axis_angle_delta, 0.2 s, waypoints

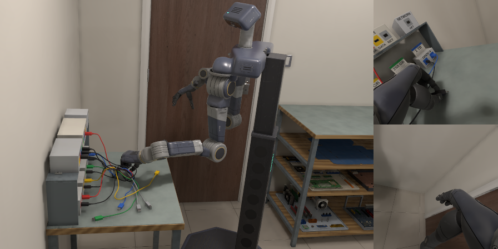R 390 -279 134, 0 0 -100, 100 0 0, 96, tips 15 -12 123, 21 106 124, 4 106 125, -13 107 122, -28 104 102. L 417 398 27, 30 -17 -94, -94 12 -32, 0, tips 15 -38 124, 16 -58 125, 6 -45 64, -10 -41 57, -22 -41 52. Base. Camera -224 1760 834, 26 -90 -36, -95 -30 8

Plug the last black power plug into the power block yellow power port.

right position: 0.0 0.0 0.0
left position: 0.0 -1.5 0.0; rotation: -0.39 0.88 0.27 4.6; thumb: 0.3 -2.7 -1.3; index: 0.5 2.6 -1.3; middle: 0.0 0.0 -0.1; ring: 0.0 -0.1 -0.1; little: 0.0 0.0 0.0
